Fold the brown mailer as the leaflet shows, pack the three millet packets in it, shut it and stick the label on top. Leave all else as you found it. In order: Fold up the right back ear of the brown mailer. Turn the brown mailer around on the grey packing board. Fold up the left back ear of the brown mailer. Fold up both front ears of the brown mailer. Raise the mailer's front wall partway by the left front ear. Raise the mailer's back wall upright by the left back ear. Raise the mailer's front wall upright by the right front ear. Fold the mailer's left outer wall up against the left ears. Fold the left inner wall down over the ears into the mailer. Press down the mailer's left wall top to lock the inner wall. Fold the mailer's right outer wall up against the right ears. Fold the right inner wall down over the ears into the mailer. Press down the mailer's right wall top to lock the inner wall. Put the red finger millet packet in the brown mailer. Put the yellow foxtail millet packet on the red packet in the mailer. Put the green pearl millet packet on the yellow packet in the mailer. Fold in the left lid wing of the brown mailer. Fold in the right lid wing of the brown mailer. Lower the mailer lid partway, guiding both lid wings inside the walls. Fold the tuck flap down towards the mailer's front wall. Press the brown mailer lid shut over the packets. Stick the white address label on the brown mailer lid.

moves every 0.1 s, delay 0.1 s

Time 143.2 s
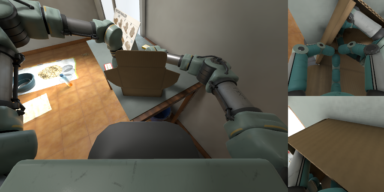C554 R476617365439579491565544438000t500494632i505503633m494503633e567564328 L475600356515599494556497583010t500514633i510494630m488493632e414519318 E500554

L500507499i504499504
L500510499i504499505
L500512499i505499506
L500513498i506499506
R496501498 L500514498i507498507
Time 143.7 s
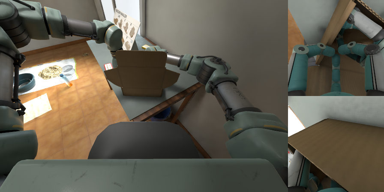C554 R476617366439579491565544438000t500494632i505503633m494503633e567564328 L475601357515599494556497583009t500514632i508494629m488493632e414519319 E500554

R498501497 L501514498i509498508
R501500497 L501514498i510498510
R503498497 Li511497511
R505497497 L501514498i513497512
R507496498 Li515496513
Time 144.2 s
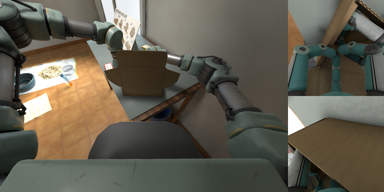C554 R477617365439579491565544438000t500494632i505503633m494503633e568564328 L475602357514599494556497583008t500514632i506495627m488493632e415520319 E500554

R508496499t500510492i485491487m515491487 L501514498i517495514
R507497500t500511492i485491486m516491486 Li519495515
R505498500t500512490i483490484m517490484 Li520494516
Rt500513489i481489482m519489482 Li522494516
Li523494516
